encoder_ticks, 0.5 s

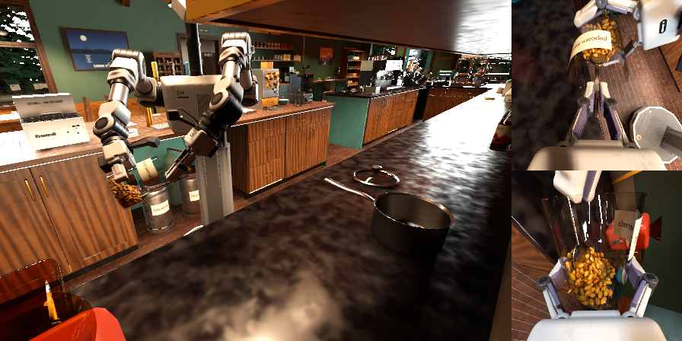R joints 117 -17 65 115 -24 -15, 818 25 176, 70 52 -50, 55 6 83, 88. L joints 123 -1 67 59 -46 81, 760 108 192, 35 -62 -70, -86 -50 1, 7. Torso joints 735. Camera 1312 348 434, -92 -5 -39, -5 100 -2
3378,1849,2793,3356,1770,1882,88,3442,2039,2815,2724,1527,2967,7,735

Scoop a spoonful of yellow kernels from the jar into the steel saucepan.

3379,1849,2795,3358,1769,1881,78,3436,2079,2878,2938,1491,2746,0,735
